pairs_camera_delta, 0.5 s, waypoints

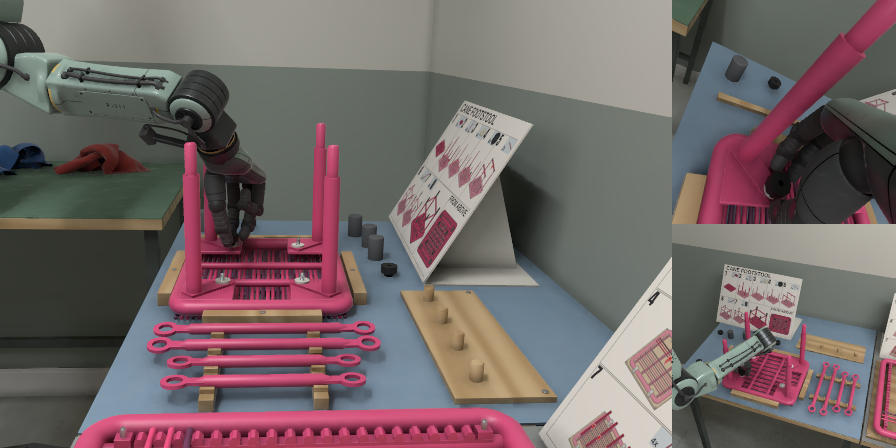R -180 15 1117, -3 97 26, 33 -23 91, 28, tips 13 33 148, 31 80 150, 7 80 150, -13 50 69. Base. Camera 372, 3 -96 -27

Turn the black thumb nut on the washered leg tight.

position x=+0 y=+0 z=+0 rotation rx=+0.6 ry=-15.4 rz=-3.6 grip=-22 thumb thumb_x=+7 thumb_y=+3 thumb_z=+1 index index_x=-1 index_y=-3 index_z=-1 middle middle_x=+1 middle_y=-10 middle_z=+0 ring ring_x=+0 ring_y=-2 ring_z=+11 | base forward=+0 left=+0 turn_left=+0.0
